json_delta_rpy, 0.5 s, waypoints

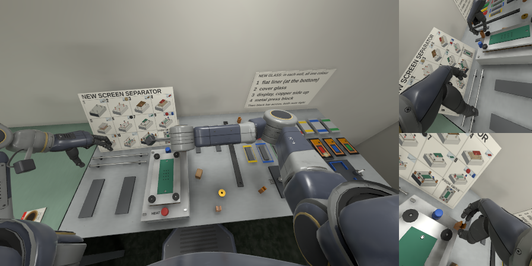R 444 35 117, 0 0 -100, 100 -1 0, 28, tips 15 25 124, 24 68 125, 6 68 125, -10 40 66, -22 39 59. L 393 360 172, 0 0 -100, -65 76 0, 86, tips 15 4 125, 23 -97 126, 7 -97 125, -10 -40 66, -22 -39 60. Base. Head -6 52. Camera 108 -6 622, 62 -6 -78, -10 -99 0

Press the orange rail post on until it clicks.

{"right": {"position": {"x": 0.1, "y": 0.0, "z": -7.7}, "grip": 0.27, "thumb": {"thumb_x": 0.0, "thumb_y": 2.9, "thumb_z": 0.0}, "index": {"index_x": 0.0, "index_y": -2.0, "index_z": 0.0}, "middle": {"middle_x": 0.0, "middle_y": -2.5, "middle_z": 0.0}, "ring": {"ring_x": 0.0, "ring_y": 0.0, "ring_z": 0.2}, "little": {"little_x": 0.3, "little_y": 0.1, "little_z": -0.9}}, "left": {"position": {"x": 0.0, "y": -0.2, "z": -0.1}, "thumb": {"thumb_x": 0.0, "thumb_y": -0.1, "thumb_z": 0.0}, "index": {"index_x": 0.0, "index_y": -0.1, "index_z": 0.0}, "middle": {"middle_x": 0.1, "middle_y": 0.7, "middle_z": -0.1}, "ring": {"ring_x": 0.0, "ring_y": 0.0, "ring_z": 0.1}, "little": {"little_x": 0.2, "little_y": 0.0, "little_z": 0.1}}, "base": {"forward": 0.1, "left": 0.0, "turn_left": 0.0}}
